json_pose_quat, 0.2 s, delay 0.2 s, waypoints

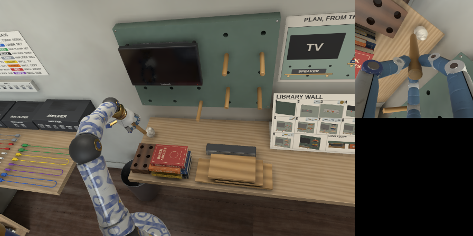R 624 185 250, 37 0 -93, 92 8 37, 13, tips 0 -14 145, 15 8 145, -12 6 145. Base. Camera -135 -381 1186, 63 27 -73, 20 -96 -18
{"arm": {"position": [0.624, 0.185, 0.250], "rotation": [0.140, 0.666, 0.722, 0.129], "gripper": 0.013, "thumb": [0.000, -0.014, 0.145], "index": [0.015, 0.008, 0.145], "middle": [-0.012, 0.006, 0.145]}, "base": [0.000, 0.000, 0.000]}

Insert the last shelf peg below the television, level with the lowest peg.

{"arm": {"position": [0.631, 0.176, 0.235], "rotation": [0.199, 0.771, 0.525, 0.300], "gripper": 0.000, "thumb": [0.000, 0.003, 0.135], "index": [-0.008, -0.005, 0.130], "middle": [0.011, -0.005, 0.130]}, "base": [0.000, 0.000, -0.001]}
